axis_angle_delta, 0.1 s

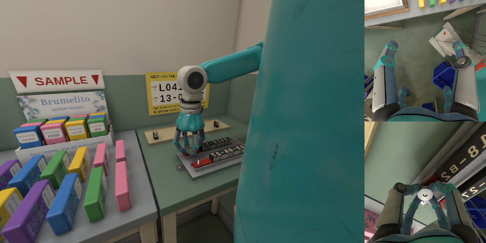R 293 -416 39, 0 1 -100, -77 64 0, 23, tips 0 -18 122, 18 0 122, 0 18 122, -18 0 122. L 378 179 345, 0 0 -100, 0 -100 0, 126, tips 0 73 123, 73 0 123, 0 -73 123, -73 0 123. Base. Head -60 22. Camera 123 -81 284, 47 -80 -37, -86 -50 0

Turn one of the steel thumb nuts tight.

right position: 0.1 0.0 0.1; rotation: 0.00 0.00 -1.00 27.5; gripper: 0.8; thumb: 0.0 1.0 -0.5; index: -1.7 0.0 -0.9; middle: 0.0 -1.5 -0.8; ring: 1.5 0.0 -0.8
left position: 0.0 0.0 0.0
base: 0.0 0.0 0.0
